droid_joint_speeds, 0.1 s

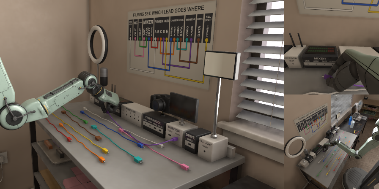R joints -14 9 106 10 -70 34, 629 221 840, 5 52 -85, 99 -15 -3, 1, tips 20 42 148, 22 69 150, 8 54 76, -14 51 68. Torso joints 604. Base. Camera 209 -1006 1217, 44 87 -22, 89 -45 3

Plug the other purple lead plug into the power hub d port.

[-0.07, -0.17, 0.47, -0.49, -0.20, 0.64, 1.00, 0.000, 0.013, -0.003, 0.000, 0.000, 0.000, 0.000, 0.000, 0.000, 0.000, 0.000, 0.000, 0.000, 0.000, 0.000, 0.00]
